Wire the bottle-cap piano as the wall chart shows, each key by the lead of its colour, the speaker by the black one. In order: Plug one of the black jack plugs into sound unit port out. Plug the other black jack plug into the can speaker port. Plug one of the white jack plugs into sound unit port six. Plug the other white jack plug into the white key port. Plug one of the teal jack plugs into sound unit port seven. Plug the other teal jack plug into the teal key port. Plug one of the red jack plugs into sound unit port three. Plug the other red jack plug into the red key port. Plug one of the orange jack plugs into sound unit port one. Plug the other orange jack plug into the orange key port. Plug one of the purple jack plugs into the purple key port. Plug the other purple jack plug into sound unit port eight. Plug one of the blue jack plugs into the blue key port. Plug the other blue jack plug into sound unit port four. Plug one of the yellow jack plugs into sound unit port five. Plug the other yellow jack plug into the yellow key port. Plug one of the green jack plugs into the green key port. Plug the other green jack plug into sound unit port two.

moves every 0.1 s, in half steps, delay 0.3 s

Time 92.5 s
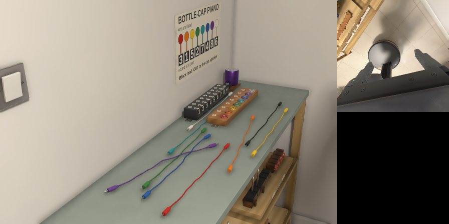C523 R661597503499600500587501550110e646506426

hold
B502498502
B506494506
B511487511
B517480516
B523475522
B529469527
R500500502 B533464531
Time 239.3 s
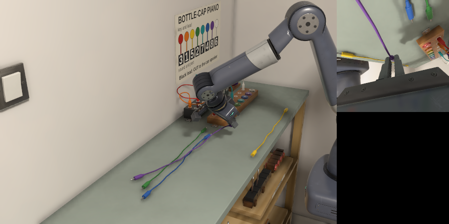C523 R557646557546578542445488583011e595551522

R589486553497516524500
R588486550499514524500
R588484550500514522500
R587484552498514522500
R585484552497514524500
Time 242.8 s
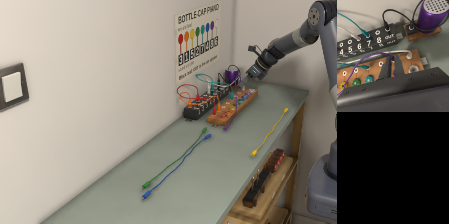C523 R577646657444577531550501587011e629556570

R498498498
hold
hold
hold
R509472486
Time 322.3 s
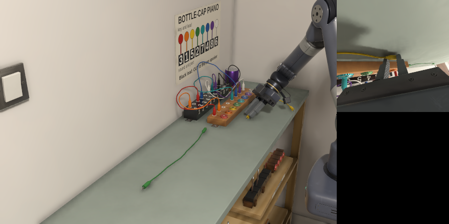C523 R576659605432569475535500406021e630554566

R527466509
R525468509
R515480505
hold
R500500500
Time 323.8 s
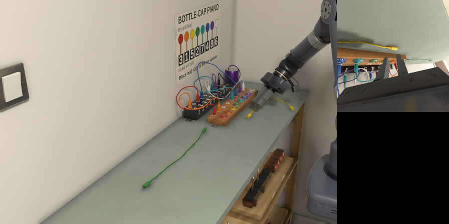C523 R585648609432569475535500406021e636550562

R500498500500498500500
R498498502500486500500
R493498503500472498500
R491500504500466498500
R491498504500464498500
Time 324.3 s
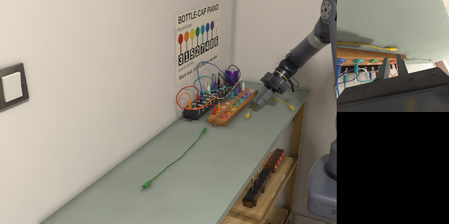C523 R585648609432569475535500406021e636550562

R493498505500464498500
R493498505502466498500
R493498507502466500500
R494498507500464500500
R495500505500464498500
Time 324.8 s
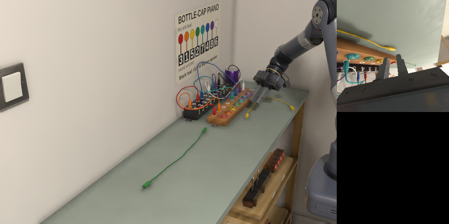C523 R583647610445571456562500422021e631556570

R495498505502468498500
R495498503500482498500
R500498500500494500500
hold
hold
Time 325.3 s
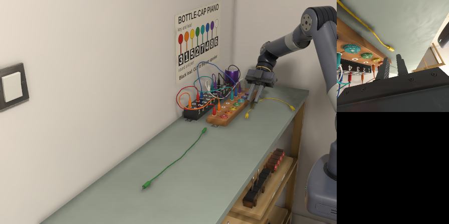C523 R581647612462572442584500446021e625563576

R488518487493488503500
R477536475489476506500
R475540473489478506500
R483534474491484504500
R488530479493490503500
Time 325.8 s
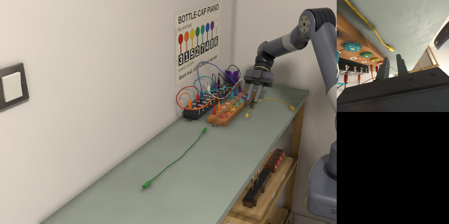C523 R580649611465570438587500451021e623565578

R491526484498494502500
R496514491
R499504496
hold
R502498498500500500479
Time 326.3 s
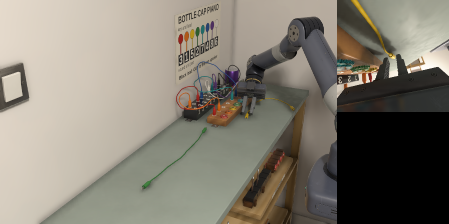C523 R575658605473564428593500464021e617572583

hold
hold
hold
hold
hold
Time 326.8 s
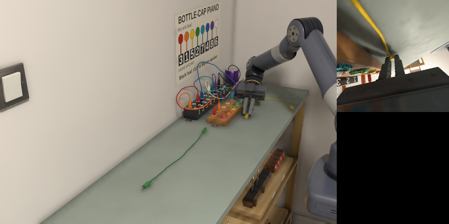C523 R575659605473564428593500464011e617572583

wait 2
R498478502507496504500
R497458505515490505500
R496450507521484506500
R496454509525482509500
R496456511529480510500
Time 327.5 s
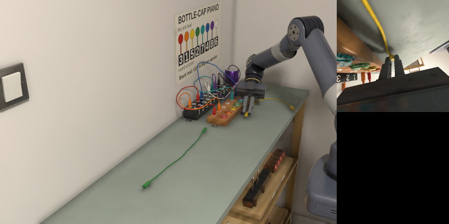C523 R575656605473567430594503467011e617571581

R496458511531480510500
R493460513531480510500
R493464513531480510500
R493466513531478510500
R493466513531478510500
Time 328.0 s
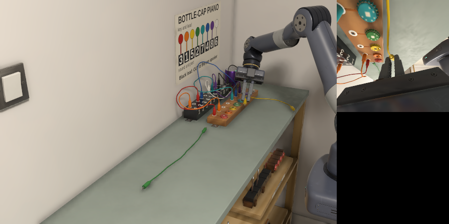C523 R573644608478581445598518486011e618561572

R493466515531480510500
R493466513529480510500
R491466513531480508500
R491466514531480510500
R493466515531480510500
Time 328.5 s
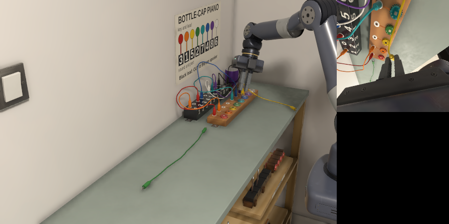C523 R571635612478591466595528512011e620553562

R491466514531480510500
R487470516531478510500
R484478519531478510500
R481486523529480510500
R479490524529480510500
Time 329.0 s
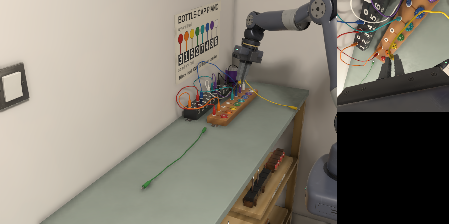C523 R568626616473596488587529539011e623547553

R474496525531480510500
R474498525531480510500
R474496527531480510500
R474496525531480510500
R474496525531480510500
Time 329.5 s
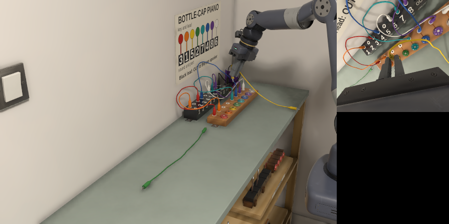C523 R562623623464593509574523563011e624545548

R473496525531480510500
R472500527529480510500
R471508525527482509500
R466524526521486508500
R462540525513490505500
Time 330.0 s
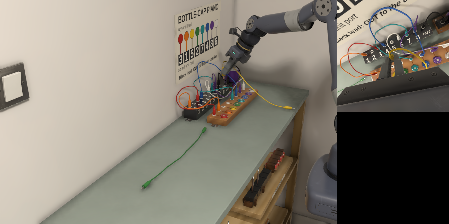C523 R554622630452583526559509581011e624545547

R463556521508494502500
R468562516
R475554511502500502500
R478542508
R476526507
